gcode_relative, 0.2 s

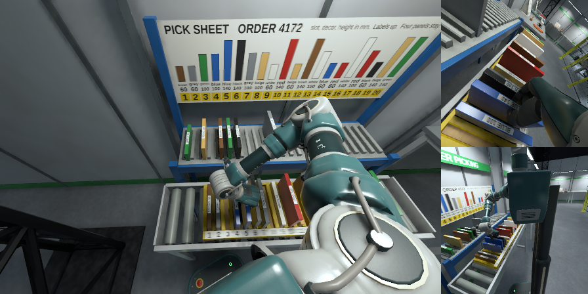R 293 -242 912, 5 -2 -100, -41 -91 0, 5, tips 15 32 124, 15 59 126, 7 45 63, -10 43 56, -22 42 51. Base. Head -26 52. Camera 120 -37 1579, 55 -27 -79, -44 -90 0

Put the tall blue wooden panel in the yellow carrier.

G91 G1 X0.0 Y0.0 Z0.0 A0.0 B0.0 C0.0 S6.2
M100 (thumb) 0.9 -1.2 0.0
M100 (index) -0.2 2.1 0.0
